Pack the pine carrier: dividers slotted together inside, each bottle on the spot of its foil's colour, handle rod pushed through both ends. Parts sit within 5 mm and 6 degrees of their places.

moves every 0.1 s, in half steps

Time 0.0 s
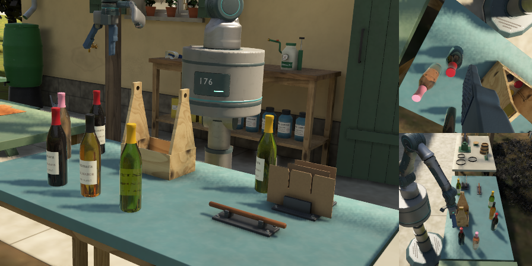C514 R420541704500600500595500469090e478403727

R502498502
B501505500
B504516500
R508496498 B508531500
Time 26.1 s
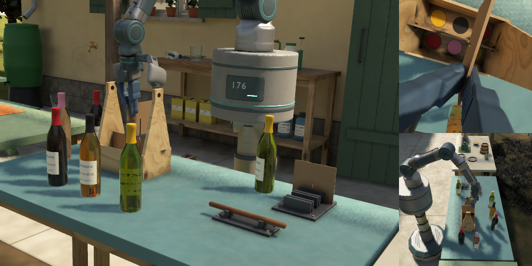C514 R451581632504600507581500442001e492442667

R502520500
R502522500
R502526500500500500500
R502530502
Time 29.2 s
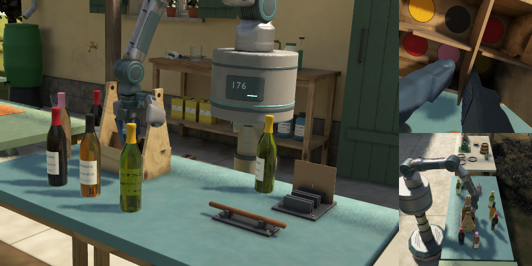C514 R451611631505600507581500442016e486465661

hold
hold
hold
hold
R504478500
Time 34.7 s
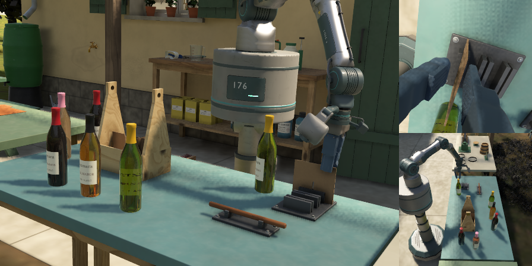C514 R597607576493600506442501419022e585469632

R504524506
R502508506
hold
hold
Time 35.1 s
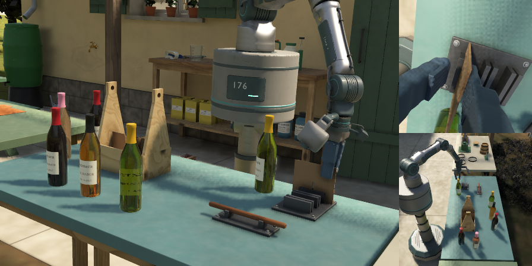C514 R598610577493600505442501419022e586472632

R498498502500500500478
hold
hold
hold
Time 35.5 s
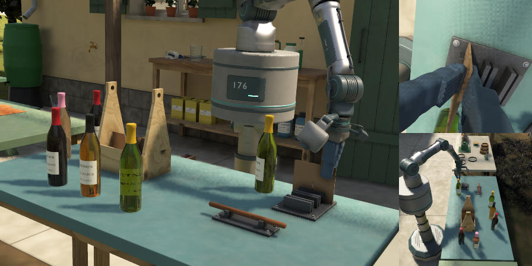C514 R598611577493600506442501419002e586472632

hold
hold
R498476504
R498456504
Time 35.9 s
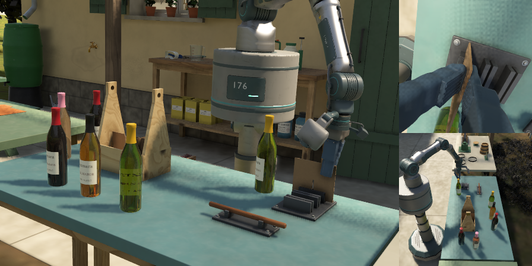C514 R598608577493600505442500419002e586471632

R496450510500502500500
R491458522500506500500
R478462549502514500500
R465464577504522500500
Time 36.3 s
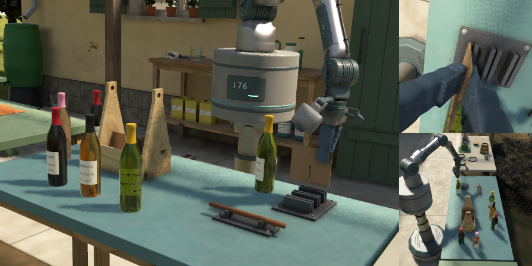C514 R595600582494600506438500422002e584460635

R450466588502524500500
R442468590500524500500
R438470589500524500500
R436470587502524500500
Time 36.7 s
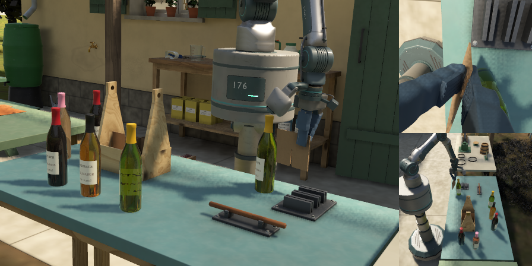C514 R582593603495600506423501436001e578444639

R430470581502524502500
R426470579502524502500
R423470575502526500500
R421468573502526500500
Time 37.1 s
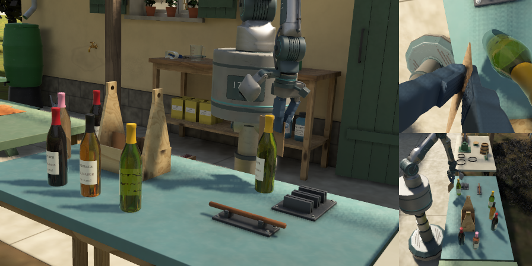C514 R566587619497600508412501452001e567433644

R417468568502524502500
R415470564502524502500
R411470560500524502500
R409470556500524502500
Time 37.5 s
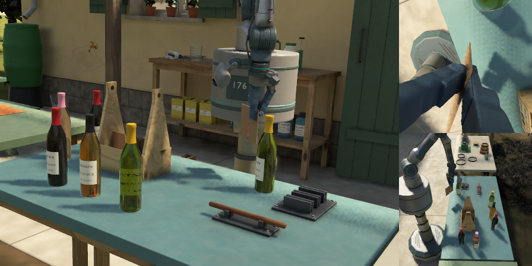C514 R547581633498600508405501469001e553425650

R408472552502524502500
R404474548502524500500
R402474542500524500500
R400474538500526502500
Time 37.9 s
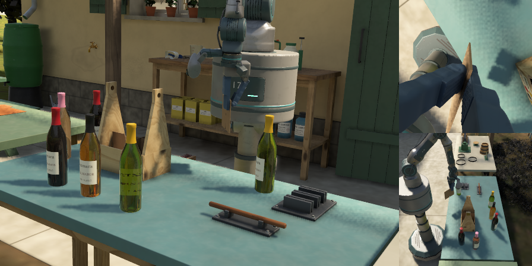C514 R527575643500600508401501488001e536419658

R398476536502526502500
R397480529502524502500
R395482523500524502500
R393484519500524502500
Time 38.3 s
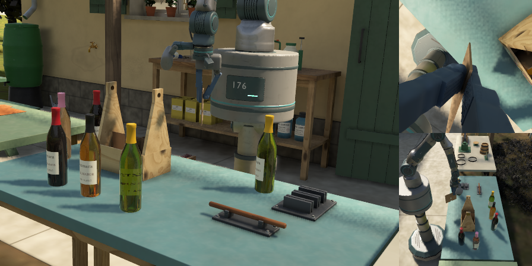C514 R504571649502600508400501507001e521417668

R393486515502524502500
R391490511502524504500
R392494503502524504500
R392498499500524502500
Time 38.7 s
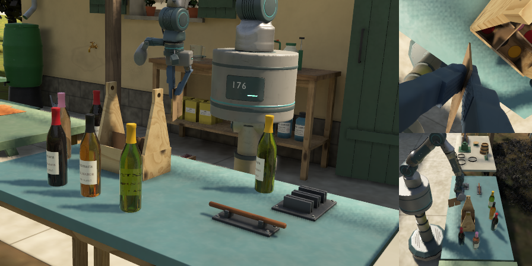C514 R481570651503600509403501525001e509419674

R392504495500524502500
R392508491500526502500
R395514483500526502500
R397520479500524502500
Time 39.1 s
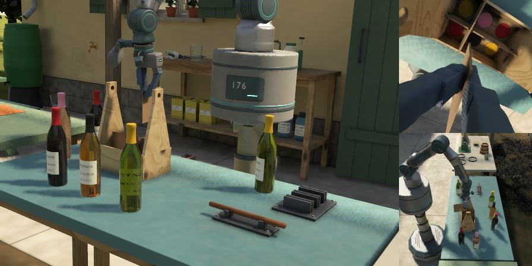C514 R457573649505600508410501543001e496427677

R401528474500524504500
R409532472500524504500
R433530475500518502500
R457524480500512502500
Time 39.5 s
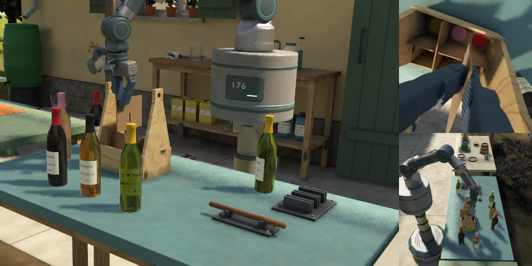C514 R439580643506600508417500556001e486441675

R480512489
R496502498500502502500
R502496500
hold
hold
